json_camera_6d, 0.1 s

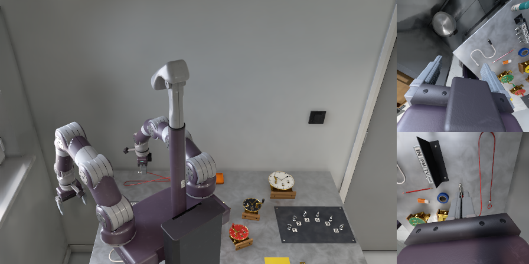R -292 211 2158, -1 81 59, -4 -59 81, 7. L -550 328 1769, -1 81 59, 79 -36 50, 94. Base. Camera 1645, 1 -81 -59
{"right": {"position": [-0.292, 0.211, 2.158], "rotation": [-0.999, 0.016, -0.040, -0.042, -0.586, 0.809], "gripper": 0.007}, "left": {"position": [-0.550, 0.328, 1.769], "rotation": [-0.617, -0.466, 0.634, 0.787, -0.358, 0.503], "gripper": 0.094}, "base": [0.000, 0.000, 0.000]}

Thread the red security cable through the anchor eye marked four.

{"right": {"position": [-0.292, 0.211, 2.158], "rotation": [-0.999, 0.017, -0.040, -0.042, -0.586, 0.809], "gripper": 0.000}, "left": {"position": [-0.550, 0.327, 1.768], "rotation": [-0.617, -0.466, 0.634, 0.787, -0.358, 0.503], "gripper": 0.094}, "base": [0.000, 0.000, 0.001]}
